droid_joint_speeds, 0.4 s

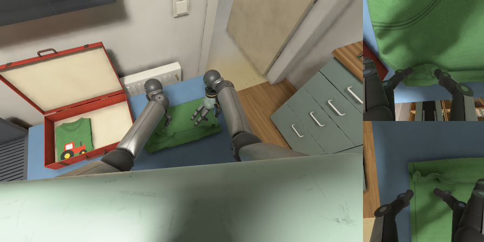R joints 24 -3 3 60 -36 -106 -71, 505 -201 51, -33 -9 -94, -28 96 0, 42, tips 0 -31 145, 23 103 129, 0 29 147, -23 103 129. L joints 21 -6 -28 66 47 -106 70, 481 77 59, -26 0 -96, -2 -100 0, 45, tips 0 32 145, 23 -101 131, 0 -31 147, -23 -103 129. Torso joints 845. Base. Head -5 64. Camera 117 -6 830, 44 -4 -90, -8 -100 0

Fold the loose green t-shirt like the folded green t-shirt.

[0.06, 0.00, -0.02, 0.01, 0.00, 0.13, 0.00, 0.66, 0.000, 0.000, 0.000, 0.000, 0.000, 0.000, 0.000, 0.000, 0.000, 0.000, 0.000, 0.000, 0.02, 0.02, -0.01, 0.08, -0.01, 0.10, -0.04, 0.64, 0.000, 0.000, 0.000, 0.000, 0.000, 0.000, 0.000, 0.000, 0.000, 0.000, 0.000, 0.000, 0.000, 0.000, 0.000, 0.000, 0.00, 0.00]
